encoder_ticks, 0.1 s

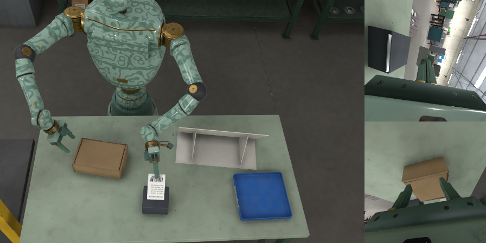R joints 100 29 -128 72 -55 53 91, 554 -152 133, -1 47 -88, -100 -3 0, 70. L joints 85 36 -119 88 22 -86 55, 653 295 174, 90 35 -26, 26 4 97, 0. Torso joints 370. Base. Camera 1418 434 1699, -58 -4 -81, -17 98 7
3184,2381,594,2865,1420,2653,3078,70,3014,2455,693,3049,2294,1073,2671,0,370,0,0,2048

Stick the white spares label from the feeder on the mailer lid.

3197,2353,589,2863,1410,2631,3114,53,2999,2440,716,3084,2318,1018,2670,0,371,0,0,2048
